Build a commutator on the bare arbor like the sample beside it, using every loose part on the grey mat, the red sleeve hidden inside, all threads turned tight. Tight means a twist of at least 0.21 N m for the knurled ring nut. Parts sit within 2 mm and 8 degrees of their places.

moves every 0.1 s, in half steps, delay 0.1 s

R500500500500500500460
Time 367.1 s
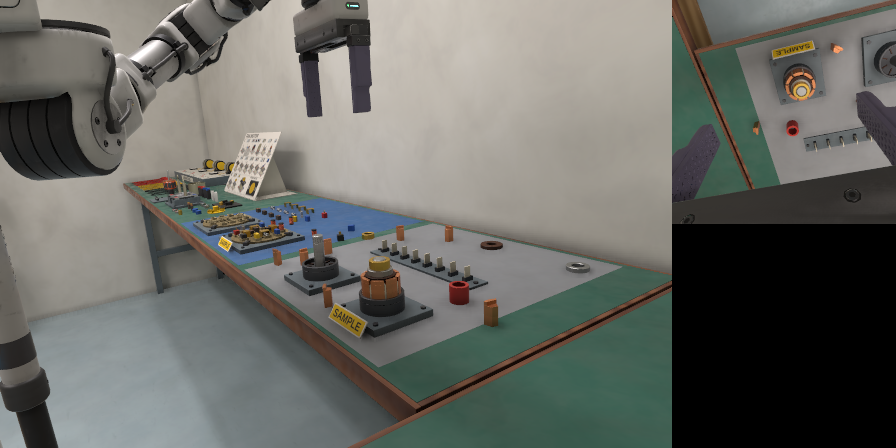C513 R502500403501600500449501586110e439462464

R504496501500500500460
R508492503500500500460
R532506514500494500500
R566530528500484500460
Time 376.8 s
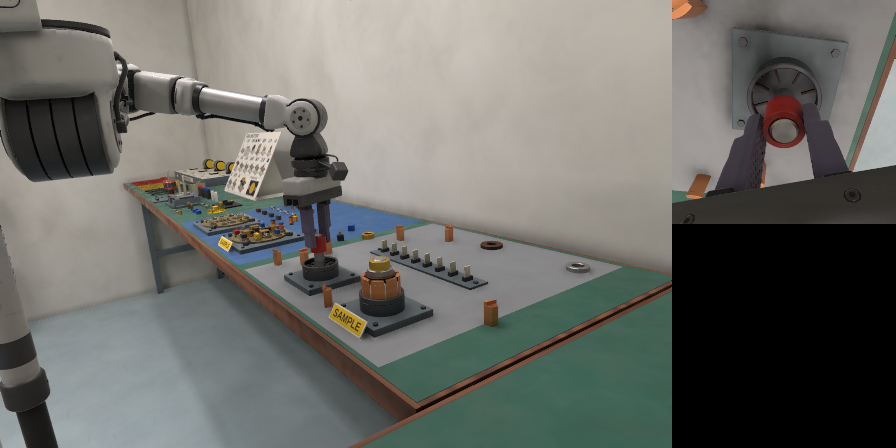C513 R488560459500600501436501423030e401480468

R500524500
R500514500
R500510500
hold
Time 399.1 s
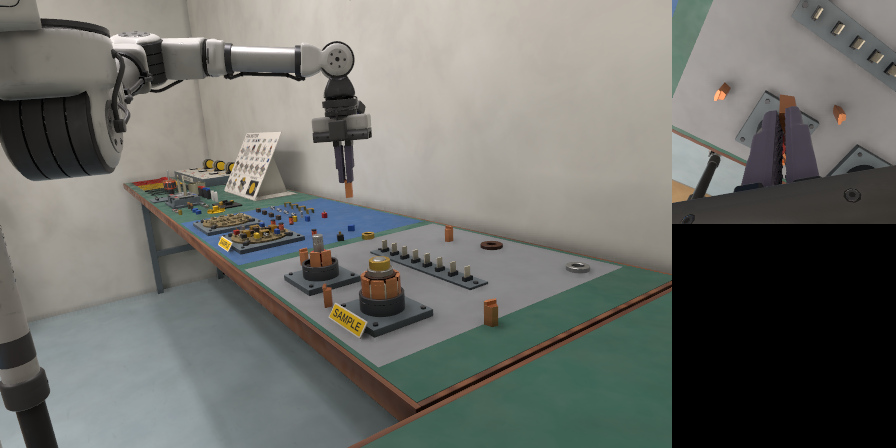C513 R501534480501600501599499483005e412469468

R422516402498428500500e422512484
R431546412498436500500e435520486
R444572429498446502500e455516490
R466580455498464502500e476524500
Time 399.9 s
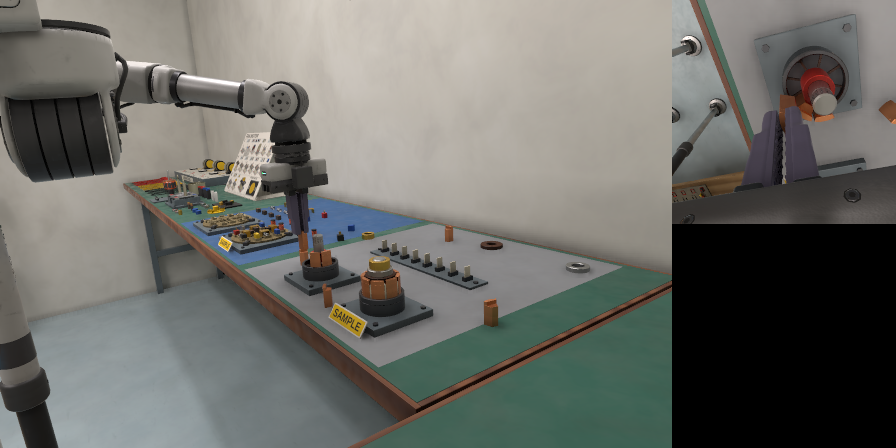C513 R481553454501600501587499550005e393476465

R500526500
R500516500
hold
hold
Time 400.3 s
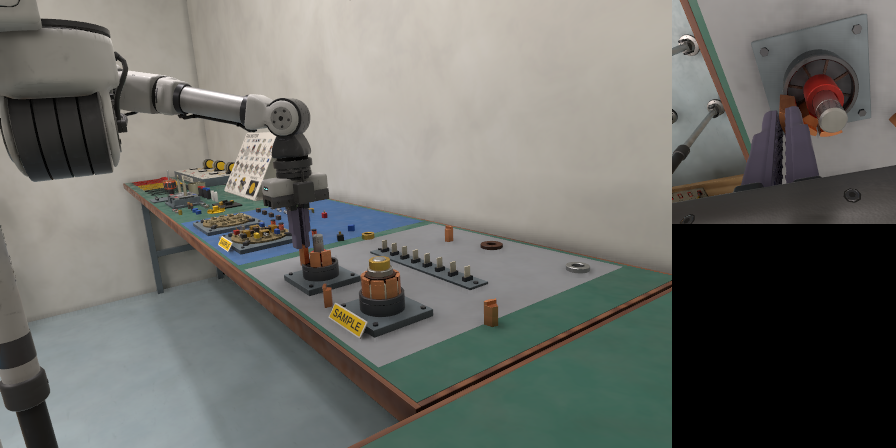C513 R480559454501600500586499550005e393479466

hold
R506500503
R509500506
R509502506
R505504505
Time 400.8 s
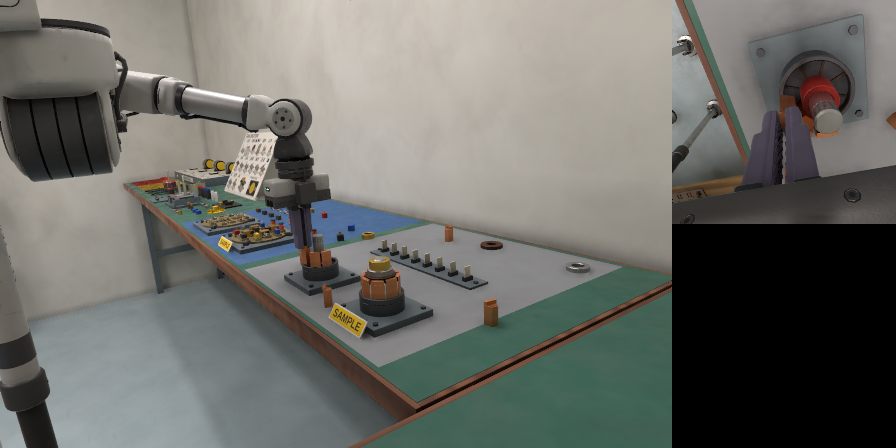C513 R481559455501600501586499550005e394479466

R502506502
R500506500
R500506500
R498506500
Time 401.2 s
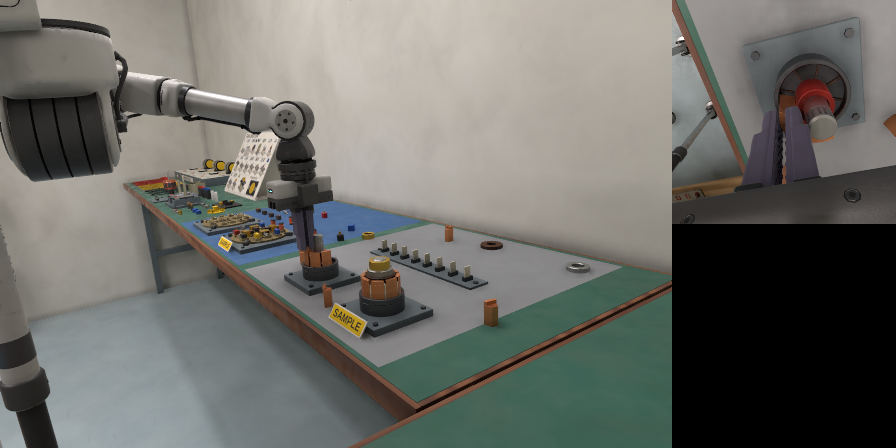C513 R482560455501600501586499550005e395479467

R498508498
R500508498
hold
R500502498
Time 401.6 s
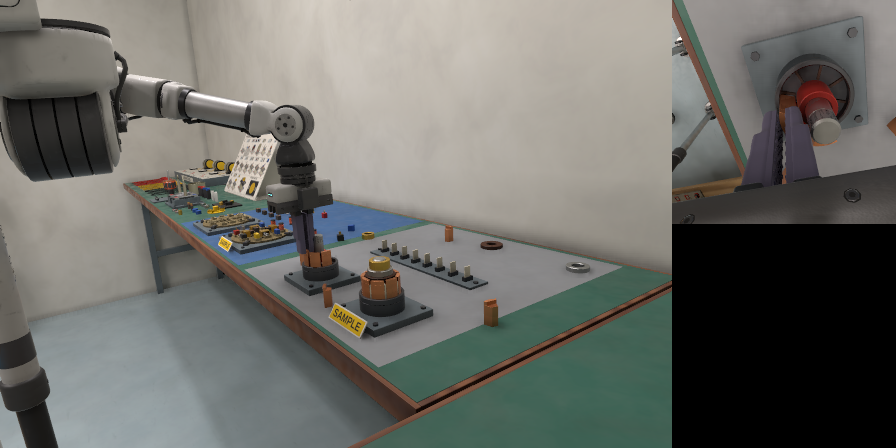C513 R482562455501600501586499550005e395480467

R500502498
hold
hold
hold
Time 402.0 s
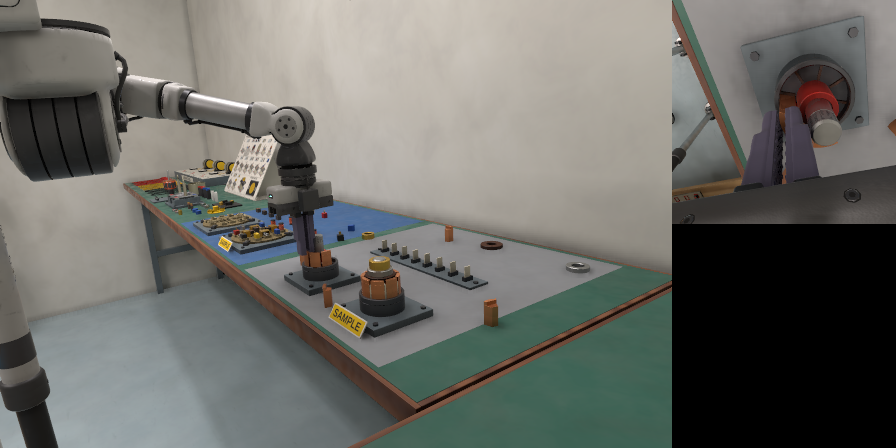C513 R482562455501600501586499550005e395480467

R500500500
R502500500500500500510
R502500500500500500504
R502496500
R502482500
R507466505
R502454502
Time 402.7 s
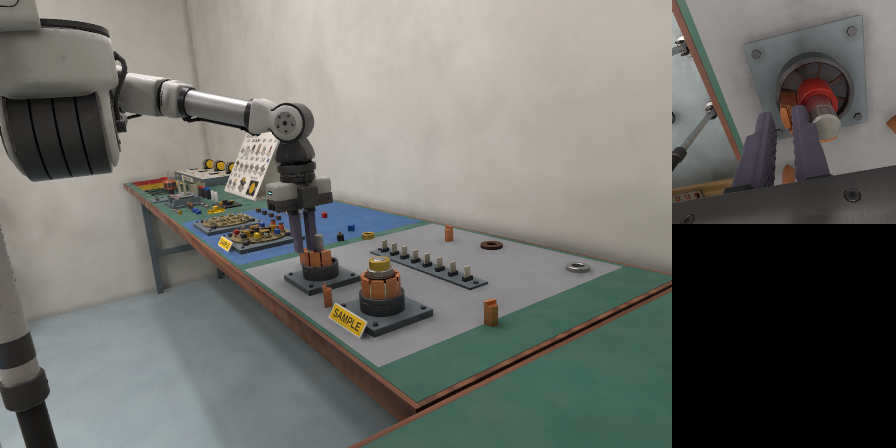C513 R482559455501600501586499550008e395480467

R501448496500502500512
R509462471498512500500
R519484442498526500500
R528516416500548500500
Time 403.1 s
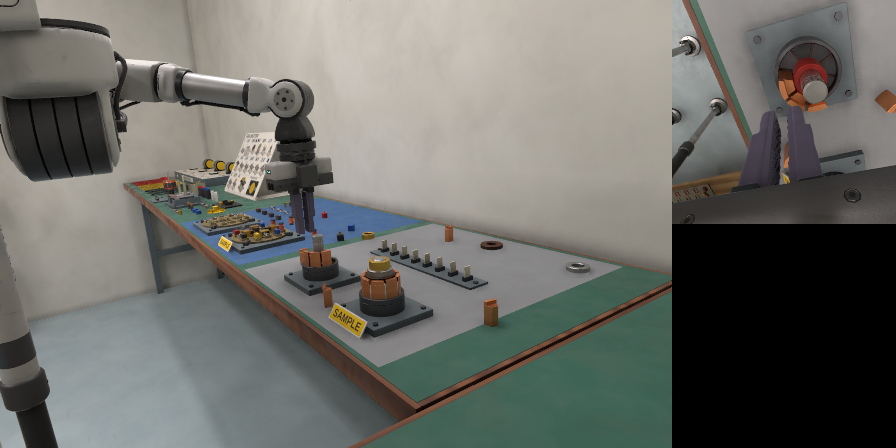C513 R484551451501600500589499545008e395475466

R532540402500566500500
R529558410500564500500
R523562429500552500500
R514550456500532500500
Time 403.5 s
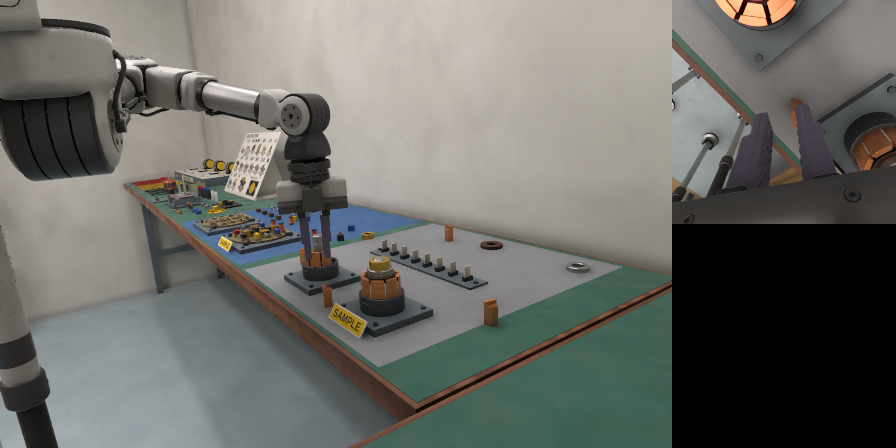C513 R490560432501600500600499504020e409478470

R506534481
R501516494498502500500
hold
R500500500500500500500
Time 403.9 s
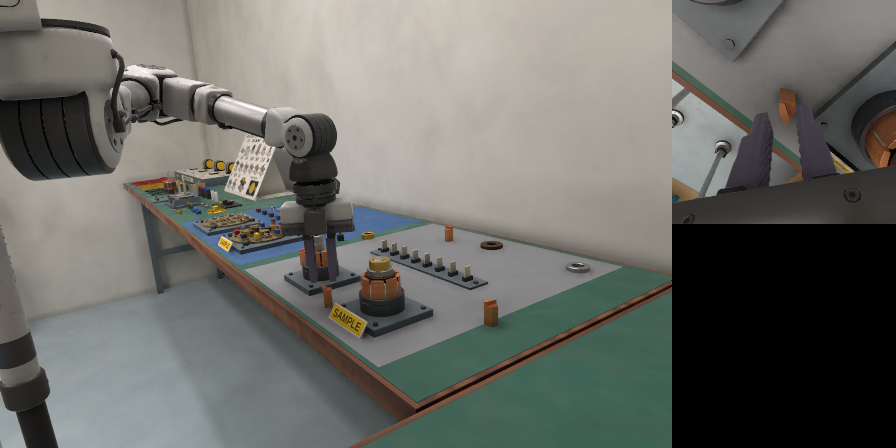C513 R491566428501600500600499494020e416483472

hold
hold
R500506502
R500512502
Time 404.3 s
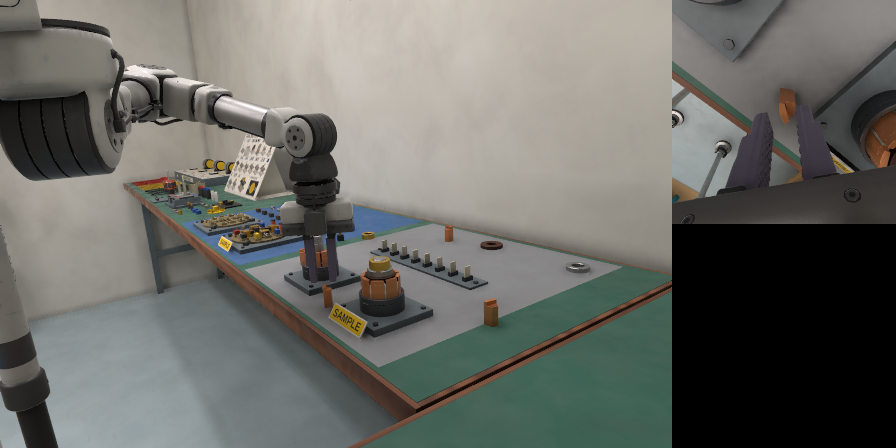C513 R491566428501600500600499494020e416483472

R500516502e497516504
R500516500500500500480
R500510500
hold
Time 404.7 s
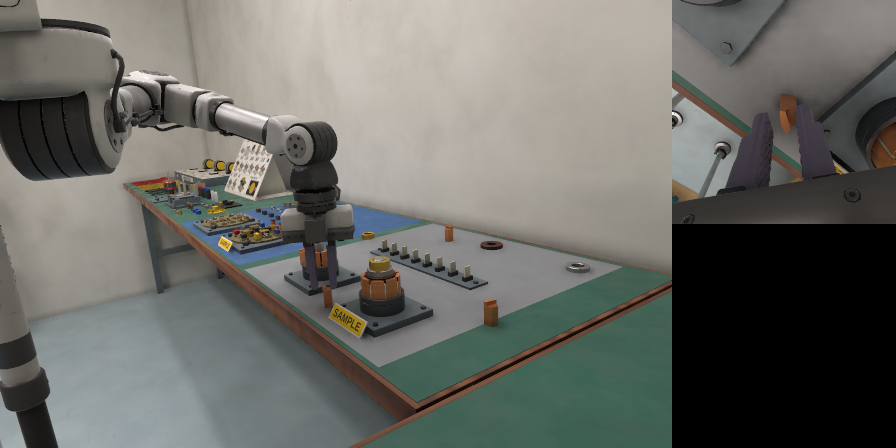C513 R491569428501600500600499494020e416485472

hold
hold
hold
hold
R500492500
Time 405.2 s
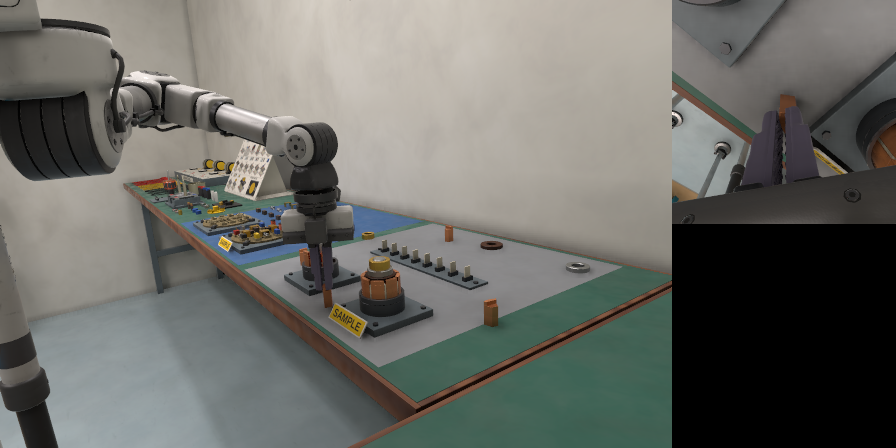C513 R491569428501600500600499494005e416485472

R500480502
R497458508500502500500
R494436519500504500500
R486416544500508500500
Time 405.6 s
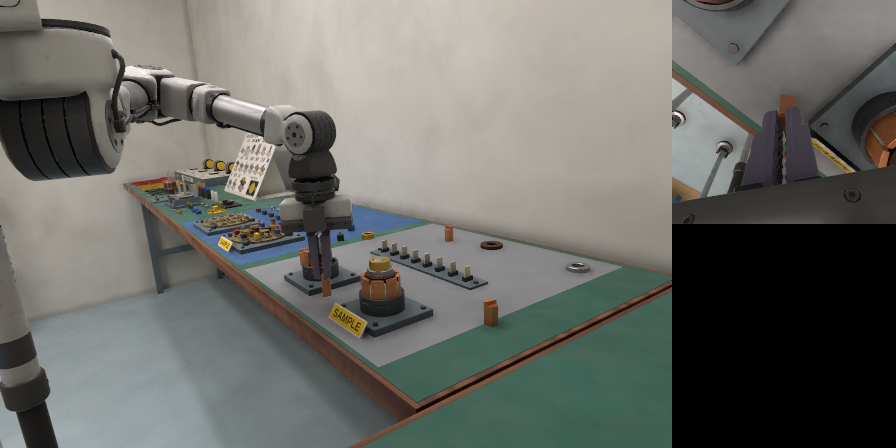C513 R491563429501600500600499493005e415483472

R475406569500512500500
R467412590500516500500e414474472
R465430601500518500500e423490474
R466470597500516500500e440508481
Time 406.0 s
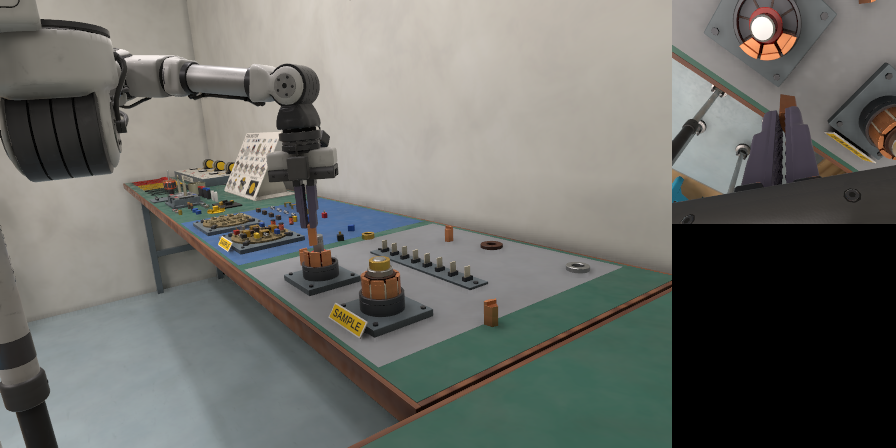C513 R485544445501600500599499483005e400474467

R470512584500512500500
R482544556500508500500
R491560529
R496556509502502500500
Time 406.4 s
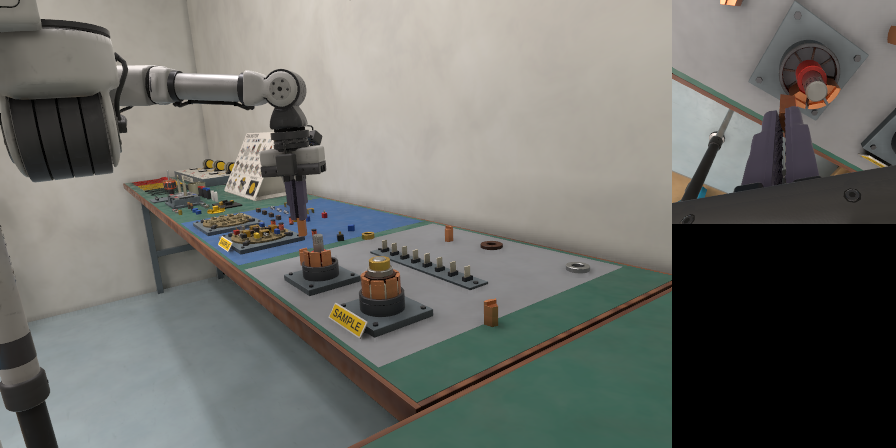C513 R480548460501600499597499475005e390478464

R500544502
R500534498
R500528498
hold
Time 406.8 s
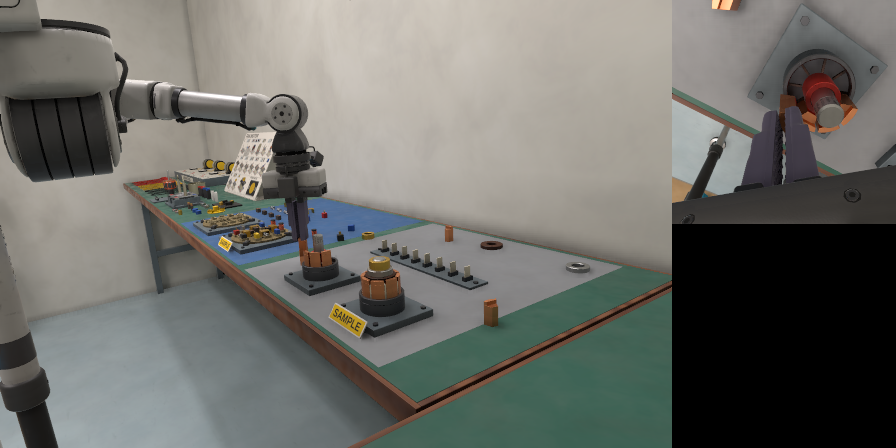C513 R480557461501600500597499475005e390483466

R500504500
hold
hold
R504500499
R509502498
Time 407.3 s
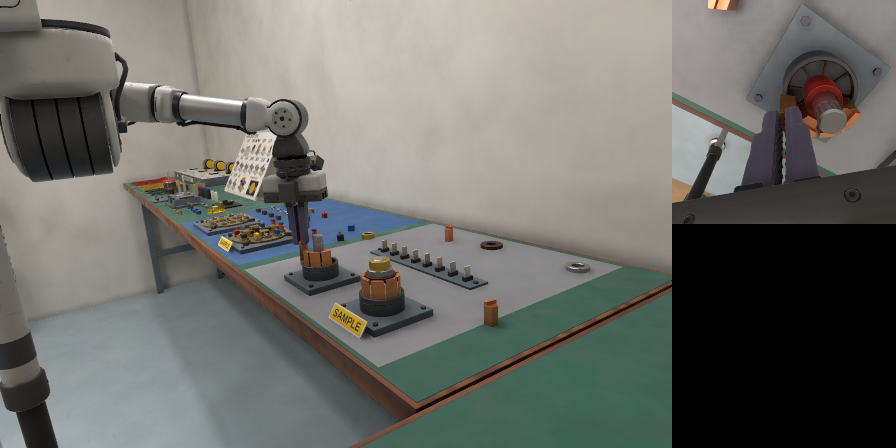C513 R480558461501600500597499475005e390484466

R509504498
R506504499
R504504501
R502506500
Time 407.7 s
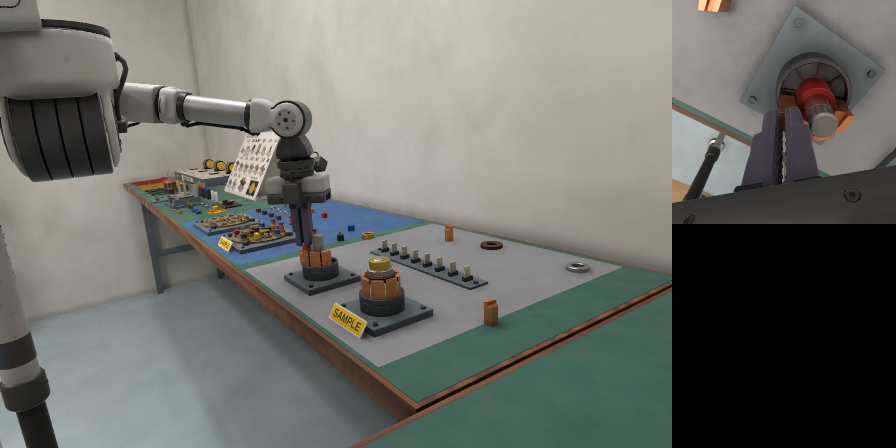C513 R481559460501600500597499475005e392484467

R500506500
R498506500
R498506500
R498508500
